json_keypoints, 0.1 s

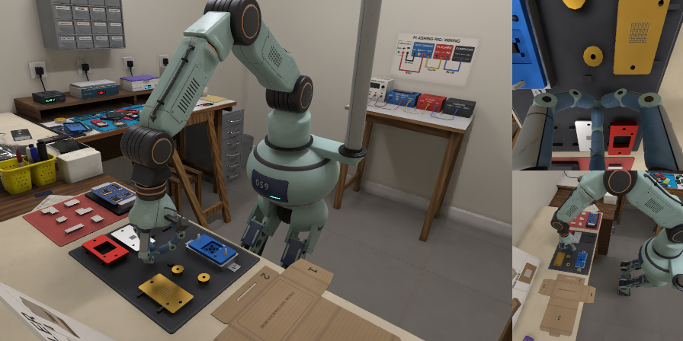R 549 41 25, 0 0 -100, 86 -50 0, 13, tips 0 -14 132, 13 7 133, -12 7 133. Base. Camera 929 559 514, -75 -52 -41, -59 80 6
{"arm": {"points": [548.5, 41.0, 145.1, 534.4, 49.4, 25.1, 562.7, 32.9, 25.1], "thumb": [0.0, -14.0, 132.2], "index": [13.0, 7.4, 132.6], "middle": [-12.4, 6.7, 132.7]}, "base": [0.0, 0.0, 0.000]}

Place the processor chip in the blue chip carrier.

{"arm": {"points": [547.7, 41.4, 151.6, 539.0, 46.5, 31.6, 556.3, 36.4, 31.6], "thumb": [0.0, -12.0, 131.2], "index": [8.1, 5.3, 129.9], "middle": [-7.4, 4.7, 129.9]}, "base": [-0.1, -0.2, 0.000]}
